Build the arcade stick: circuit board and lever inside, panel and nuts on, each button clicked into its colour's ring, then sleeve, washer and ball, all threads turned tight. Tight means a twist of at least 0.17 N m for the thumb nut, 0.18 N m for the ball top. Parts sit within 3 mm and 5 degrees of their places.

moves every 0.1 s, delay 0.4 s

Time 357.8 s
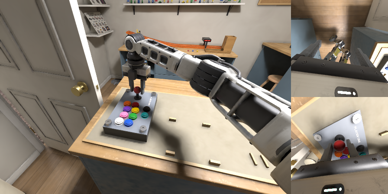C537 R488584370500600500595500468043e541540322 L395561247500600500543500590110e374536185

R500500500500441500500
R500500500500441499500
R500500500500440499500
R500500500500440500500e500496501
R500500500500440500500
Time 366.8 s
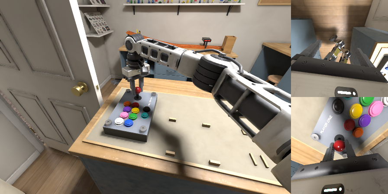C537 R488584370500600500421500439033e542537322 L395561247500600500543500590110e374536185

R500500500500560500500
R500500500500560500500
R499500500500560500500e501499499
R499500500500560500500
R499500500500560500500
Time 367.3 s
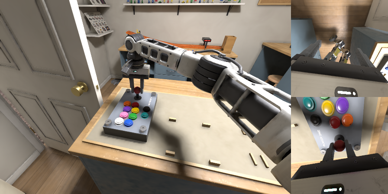C537 R488584370500600500401500515032e541537322 L395561247500600500543500590110e374536185

R500500500501560500500
R500500500501560500500
R500500500500560501500
R500500500500560501500e502501500
R500500500501560500500
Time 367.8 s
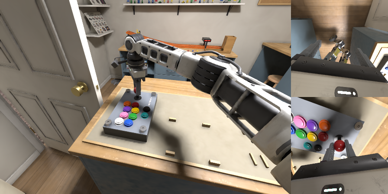C537 R488584370500600500482501598032e541538322 L395561248500600500543500590110e374536185

R499500500500560500500
R500500500500560500500
R500500500500560500500e499501500
R500500500501560500500
R500500500501560500500
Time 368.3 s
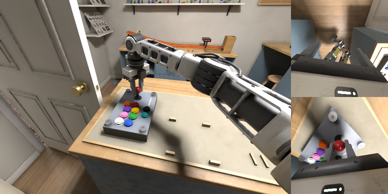C537 R488584370500600500581500559032e541539322 L395561247500600500543500590110e374536185

R500500500500560500500e499501500
R500500500500560500500
R500500500500560500500
R500500500500560500500
R500500500500560500500e499500500
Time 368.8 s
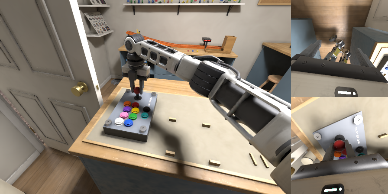C537 R488584370500600500588500453032e541541322 L395561248500600500543500590110e374536185

R500500500500560500500
R500500500500547500500
R500500500500523500500
R500500500500506500500
hold
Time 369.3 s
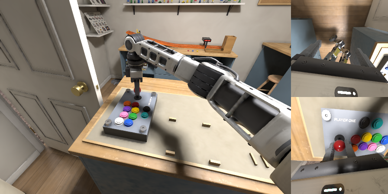C537 R488584370500600500507500400032e540542322 L395560248500600500543500590110e374536186

hold
R500500500500500500510
hold
hold
hold
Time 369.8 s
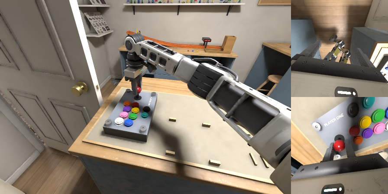C537 R488584370500600500455500411032e540543322 L395561248500600500543500590110e374536185

R500500500500487500500
R500500500500463500500
R500500500500446500500
R500500500500441500500
R500500500500440500500e502494501
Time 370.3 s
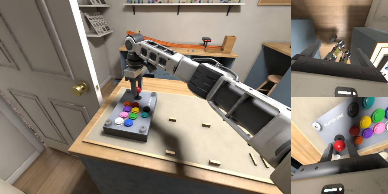C537 R488584370500600500457500410042e540543322 L395561248500600500543500590110e374536185

R500500500500440500500
R500499500500440500500
R500500500500440499500
R500500500500440499500
R500500500500440500500
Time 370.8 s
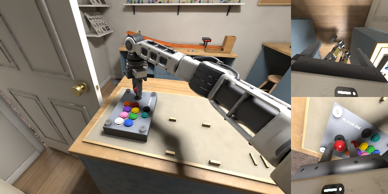C537 R488584370500600500553500415042e541541322 L395561248500600500543500590110e374536185

R500500500499440500500e501495500
R500500500500440500500
R500500500500440500500
R500500500500440500500
R500500500500440500500
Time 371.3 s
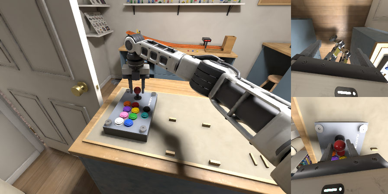C537 R488584370500600500600500500042e541541322 L395561248500600500543500590110e374536185

R500500500500440500500
R500500500500440499500e500495500
R500500500500440499500
R500500500500440500500
R500500500500440500500
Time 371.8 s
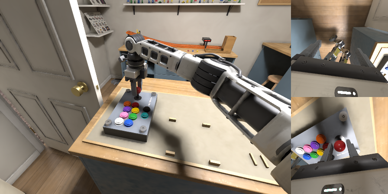C537 R488584370499600500543500590042e542540322 L395561248500600500543500590110e374536185

R500500500500440500500
R500500500500440500500
R500500500500453500482e500496501
R500500500500477500500
hold
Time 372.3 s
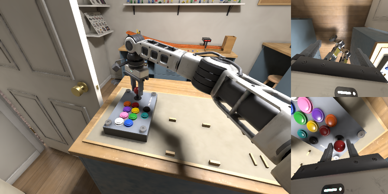C537 R488584370500600500429500570042e542538322 L395561248500600500543500590110e374536185

hold
R500499500500513500500
R500499500500535500500
R500499500500550500500
R500500500500555500500
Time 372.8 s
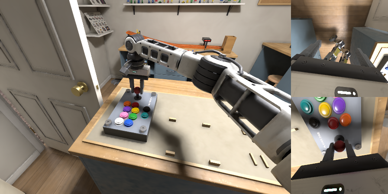C537 R488584370500600500403500524033e542537322 L395561247500600500543500590110e374536185

R500500500500556500500e499498501
R500500500500556500500
R500499500500556500500
R500499500500555500500
R500499500500555500500
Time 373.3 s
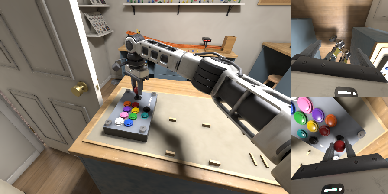C537 R488584370499600500437500578033e542539322 L395561248500600500543500590110e374536185

R500499500500556500500
R500500500500556500500e499500500
R500500499500556500500
R500499499500556501500
R500499499500556501500
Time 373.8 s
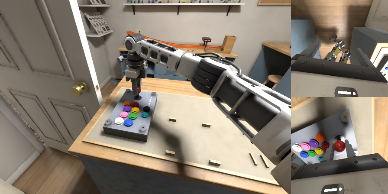C537 R488584370500600500535500594033e541539322 L395560247500600500543500590110e374536185

R500499500500556501500
R500499500500557500500e499499500
R500500500500557500500
R500500500500557500500
R500500500500546500500
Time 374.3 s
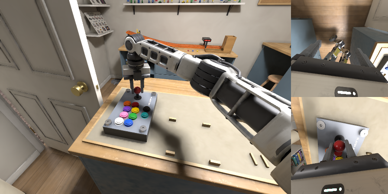C537 R488584370500600500600500508033e541540322 L395560247500600500543500590110e374536185

R500500500500524500500
R499500500500508500500
hold
hold
hold
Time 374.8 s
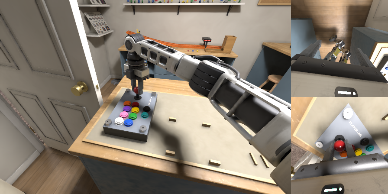C537 R489584370500600500568500427033e541541322 L395560247500600500543500590110e374536186

R500500500500502500511
hold
hold
hold
hold
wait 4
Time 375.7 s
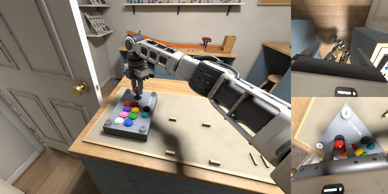C537 R488584370501600500567499425033e540541322 L395560248500600500543500590110e374536186

hold
R500491500
R500480500
R500467498
R502459495
R507458486e514480500
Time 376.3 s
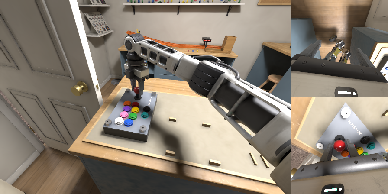C537 R489584370501600500565499424044e540541322 L395560248500600500543500590110e374536186

R512463478e527480500
R515472472500500500500e532481500
R515481472e533483498
R511489478e523488498
R507494486e514492498
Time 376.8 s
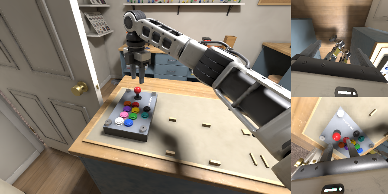C537 R490565366500600500566500424044e542533322 L395561248500600500543500590110e374536185

R503498494e507493498
R501499498e502493499
Re502496499
hold
hold
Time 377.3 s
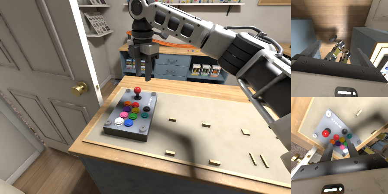C537 R496557355500600500566500424044e555525322 L395561248500600500543500590110e374536185

hold
hold
hold
hold
hold
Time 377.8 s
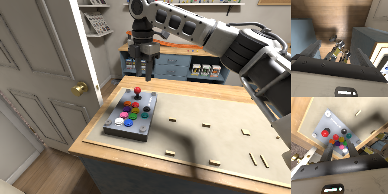C537 R496557355500600500566500424044e556523321 L395561248500600500543500590110e374536185

hold
hold
hold
hold
hold
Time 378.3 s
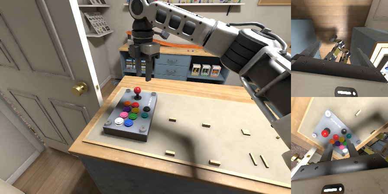C537 R496557355500600500566500424044e556523321 L395561248500600500543500590110e374536185

done
